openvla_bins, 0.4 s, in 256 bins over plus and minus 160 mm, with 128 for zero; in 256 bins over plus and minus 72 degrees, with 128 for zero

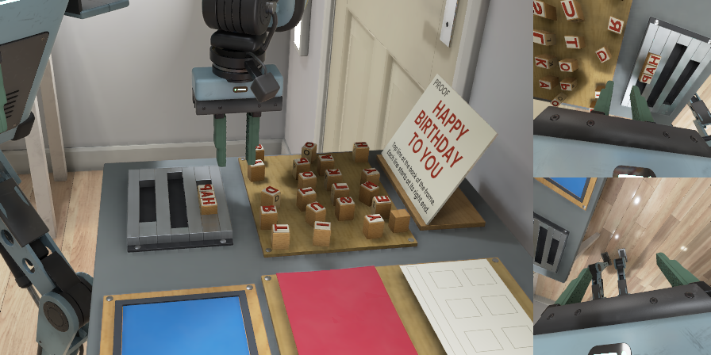R -312 -36 632, -3 86 51, -59 39 -71, 110. L -42 -31 900, -4 86 51, -98 7 -20, 29. Base. Camera 493, 4 -86 -51

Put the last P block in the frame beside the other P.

128 128 128 128 128 128 255 186 116 161 128 121 124 68 128 128 128
